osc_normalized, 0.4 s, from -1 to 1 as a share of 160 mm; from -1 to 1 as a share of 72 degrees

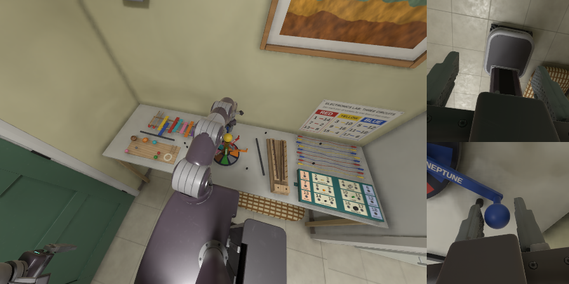R 20 -721 79, 0 0 -100, 74 -67 0, 41. L 422 158 313, 0 0 -100, 0 -100 0, 94. Base. Head -75 58. Camera -42 -70 922, 14 -51 -85, -97 -26 0

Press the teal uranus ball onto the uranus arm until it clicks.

[0.002, 0.006, 0.108, 0.000, 0.000, 0.000, 0.13, 0.001, 0.005, -0.001, 0.000, 0.000, 0.000, -1.00, 0.000, 0.000, 0.000, 0.000, 0.000]
